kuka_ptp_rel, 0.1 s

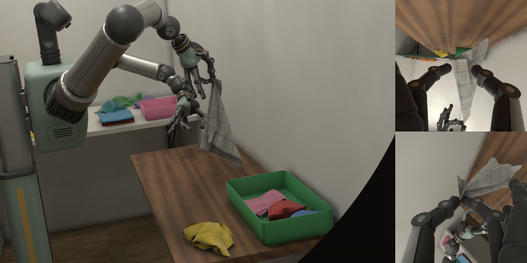R joints 146 43 -112 121 -65 10 -33, 553 -143 355, 58 18 -79, -72 -35 -60, 0, tips 0 -11 144, 23 78 145, 0 7 146, -23 77 145. L joints 98 50 -111 104 -23 34 -22, 539 45 141, -3 -85 -53, 100 -3 0, 30, tips 0 25 145, 23 -100 131, 0 -23 147, -23 -101 130. Torso joints 649. Base. Camera -3 -1859 686, 27 92 -27, 95 -30 -9

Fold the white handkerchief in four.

R: PTP_REL {A1 0.15, A2 -0.08, A3 -0.05, A4 0.10, A5 0.12, A6 -0.11, A7 -3.23}
L: PTP_REL {A1 -0.32, A2 -0.95, A3 0.36, A4 -0.17, A5 0.07, A6 -0.32, A7 0.35}
L: GRIP(28.6)
L: SET_thumb({thumb_x 0.0, thumb_y -1.2, thumb_z 0.1})
L: SET_index({index_x 0.0, index_y -1.0, index_z -1.2})
L: SET_middle({middle_x 0.0, middle_y 1.0, middle_z 0.0})
